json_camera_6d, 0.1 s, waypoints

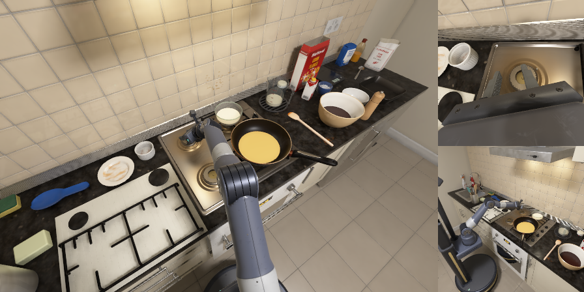R -169 -56 969, -61 7 79, 59 -63 51, 44. Base. Camera 792, -1 -63 -78
{"arm": {"position": [-0.169, -0.056, 0.969], "rotation": [-0.535, -0.771, -0.344, 0.587, -0.633, 0.505], "gripper": 0.044}, "base": [0.000, 0.000, 0.000]}

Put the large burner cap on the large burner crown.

{"arm": {"position": [-0.181, -0.040, 0.952], "rotation": [-0.587, -0.707, -0.394, 0.461, -0.692, 0.556], "gripper": 0.084}, "base": [0.000, 0.000, 0.000]}
